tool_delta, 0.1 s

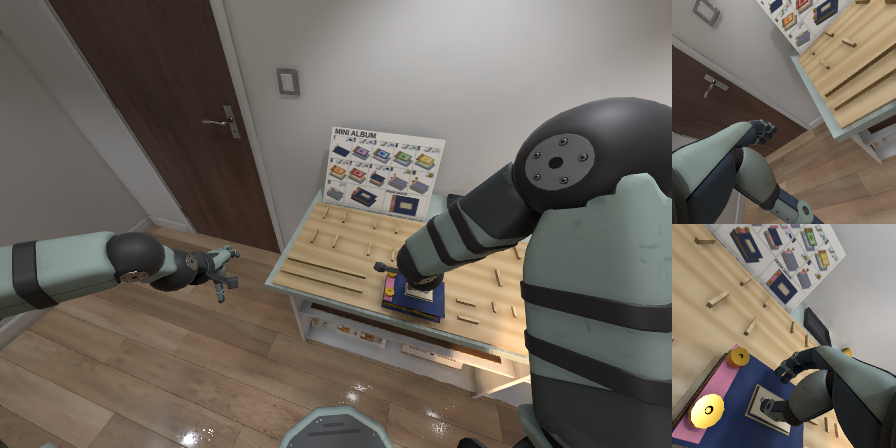R 210 534 320, 2 100 0, 55 -1 83, 32, tips 13 17 104, 20 62 105, 5 62 105, -8 34 56. L -270 498 307, -1 100 -1, 7 -1 -100, 81, tips 13 25 94, 18 -104 95, 4 -105 96, -11 -105 93. Base. Camera 616, 0 71 71, 100 0 0

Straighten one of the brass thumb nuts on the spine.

R529503500501500526501t500500500i500500500r500500500 L499499501t500501500i500501500m500500500r500501501 B500500500
